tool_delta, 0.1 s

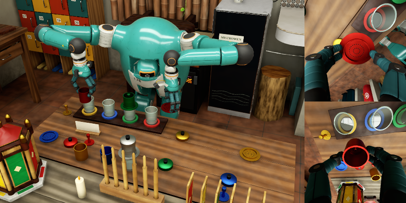R -343 787 1320, -1 100 -1, 92 1 -38, 48, tips 0 -33 145, 12 32 147, -12 33 147. L 69 818 1238, -1 100 -1, -29 1 96, 64, tips 0 42 145, 12 -38 147, -12 -39 147. Base. Camera 1723, -1 54 84, 100 2 0

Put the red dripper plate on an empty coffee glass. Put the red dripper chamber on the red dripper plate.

R513533503499500502485t500514497i500489498m500488498 L524539504499500500485t500489499i500508499m500508499
